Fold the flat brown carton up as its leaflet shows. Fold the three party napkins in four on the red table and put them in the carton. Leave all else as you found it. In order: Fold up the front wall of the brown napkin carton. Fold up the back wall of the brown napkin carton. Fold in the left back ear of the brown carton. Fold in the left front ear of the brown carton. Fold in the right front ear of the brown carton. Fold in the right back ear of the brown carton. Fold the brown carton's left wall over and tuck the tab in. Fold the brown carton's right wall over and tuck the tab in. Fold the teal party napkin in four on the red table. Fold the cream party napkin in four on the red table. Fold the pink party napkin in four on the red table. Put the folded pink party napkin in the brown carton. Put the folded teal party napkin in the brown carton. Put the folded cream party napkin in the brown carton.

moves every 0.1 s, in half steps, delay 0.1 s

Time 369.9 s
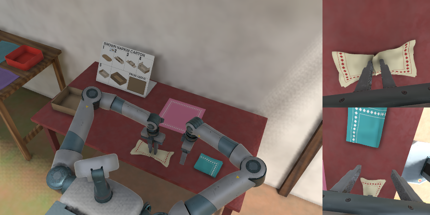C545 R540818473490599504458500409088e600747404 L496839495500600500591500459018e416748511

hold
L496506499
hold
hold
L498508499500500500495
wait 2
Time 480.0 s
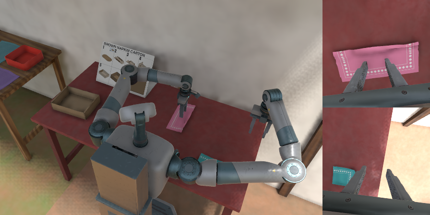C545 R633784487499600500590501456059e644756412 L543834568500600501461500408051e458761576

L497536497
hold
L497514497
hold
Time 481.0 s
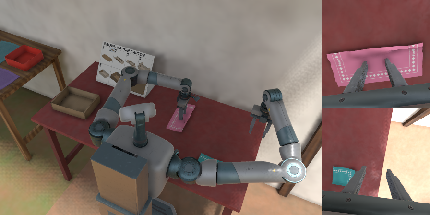C545 R634784487499600500590501456059e644756412 L543839568500600501461500408051e458764576

L498516499
hold
hold
L498512499
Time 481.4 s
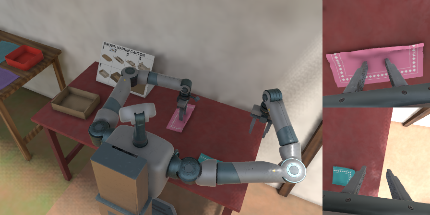C545 R633784487499600500590501456059e644756412 L543839568500600500461500408051e459764576

L498510499
hold
L498508499
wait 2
L498508499500500500490
L498508499500500500490
hold
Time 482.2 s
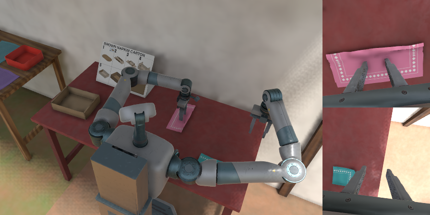C545 R634784487499600500590501456059e644756412 L543839568499600500461500408042e459764576

hold
L496508499500500500493
hold
hold
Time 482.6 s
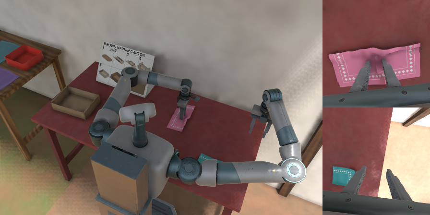C545 R634784487499600500590501456059e644756412 L543839568499600500461500408034e459764576

L497510501
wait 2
L496510499500500500503
hold
L496510499500500500497
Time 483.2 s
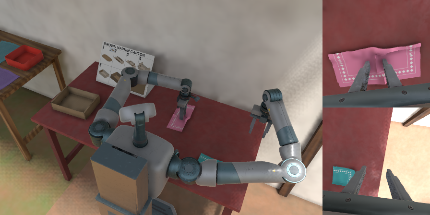C545 R634784487499600500590501456059e644756412 L543839568500600500461500408037e459764576

hold
hold
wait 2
L496508501500500500490
L496508501500500500490
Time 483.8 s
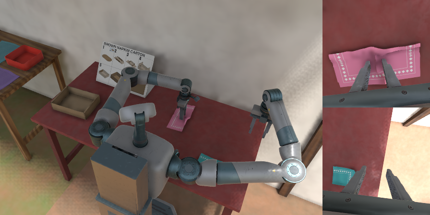C545 R634784487499600500590501456059e644756412 L543839568500600500461500408025e458764576

L498508499500500500503
hold
L496508499500498500490
L496508499500498500490
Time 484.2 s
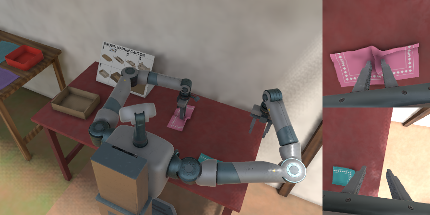C545 R634784487499600500590501456059e644756412 L543839568500600500460500408026e458764576

hold
L498508499500500500503
L498508499500500500494
hold
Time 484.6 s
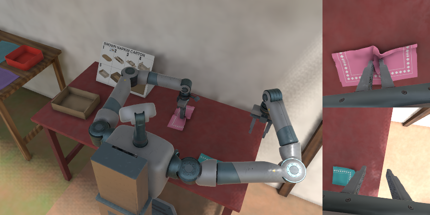C545 R634784487499600500590501456059e644756412 L543839568500600500461500408017e458764577

hold
hold
L496508499500500500494
L496508499500500500494
L496506501500500500495
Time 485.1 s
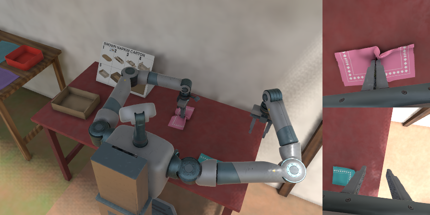C545 R634784487499600500590501456059e644756412 L543839568500600500461500408002e458764576

hold
L498508499
hold
hold
hold
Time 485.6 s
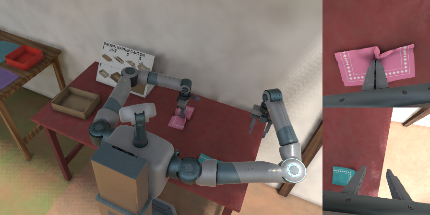C545 R634784487499600500590501456059e644756412 L543839568500600500461500408002e459765577

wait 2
L498494499
L496488499
L496474501
L496462499
L497454501
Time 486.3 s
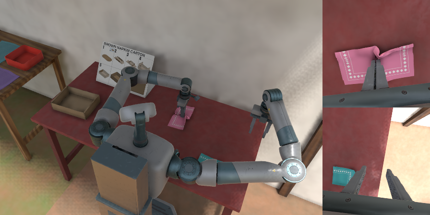C545 R634784487499600500590501456059e644756412 L543836568500600500461500408002e458763576

L499452502
L500452506
L502452507
L501454509
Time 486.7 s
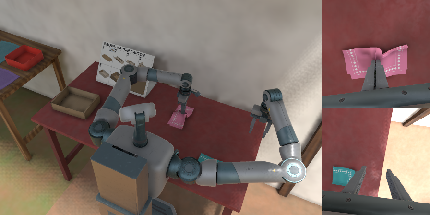C545 R634784487499600500590501456059e644756412 L543828569500600500461500408002e458759576

L503454511
L504456514
L505458516e509472492
L506458519
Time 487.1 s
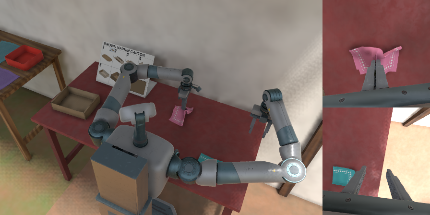C545 R634784487499600500590501456059e644756412 L544821571500600500461500408002e459755575

L509458524
L510462527
L510464528
L511468531
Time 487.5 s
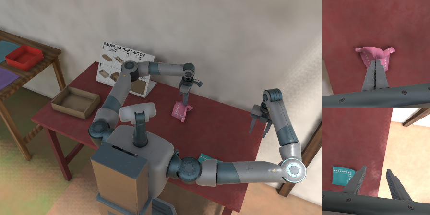C545 R634784487499600500590501456059e644756412 L546815575500600500461500408002e460752574

L512472533
L513476536503500499500
L513480536
L510484533
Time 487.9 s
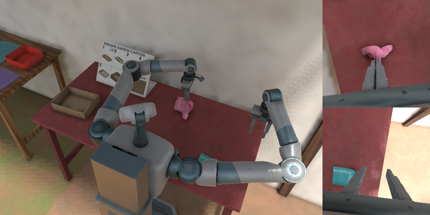C545 R634784487499600500590501456059e644756412 L548809581500600500461500408002e464750573

L508490526
L503494516
hold
hold
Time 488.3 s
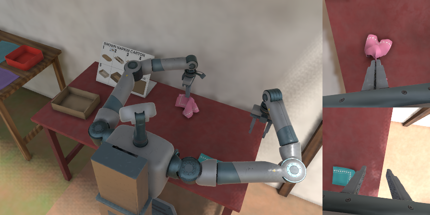C545 R634784487499600500590501456059e644756412 L550808584500600501461501408002e465750572

hold
hold
hold
hold
